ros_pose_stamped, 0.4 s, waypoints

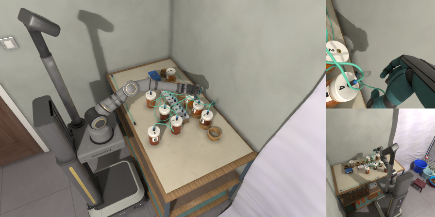R 724 -42 239, 30 -6 -95, 85 47 24, 17, tips 13 17 91, 14 57 91, 5 36 62. Base. Camera 73 -846 1187, 30 62 -73, 90 -43 0
pose: {position: {x: 0.7244, y: -0.0422, z: 0.2388}, orientation: {x: 0.510, y: 0.846, z: 0.053, w: 0.144}}
gripper: {position: 0.0174}
thumb: {thumb_x: 0.0132, thumb_y: 0.0165, thumb_z: 0.0909}
index: {index_x: 0.0143, index_y: 0.0565, index_z: 0.0915}
middle: {middle_x: 0.0054, middle_y: 0.0365, middle_z: 0.0623}
base: {forward: 0.0000, left: 0.0000, turn_left: 0.000}

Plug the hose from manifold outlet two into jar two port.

pose: {position: {x: 0.7217, y: -0.0285, z: 0.2211}, orientation: {x: 0.469, y: 0.872, z: 0.090, w: 0.106}}
gripper: {position: 0.0141}
thumb: {thumb_x: 0.0138, thumb_y: 0.0203, thumb_z: 0.0909}
index: {index_x: 0.0143, index_y: 0.0552, index_z: 0.0915}
middle: {middle_x: 0.0053, middle_y: 0.0365, middle_z: 0.0625}
base: {forward: 0.0000, left: -0.0002, turn_left: 0.000}
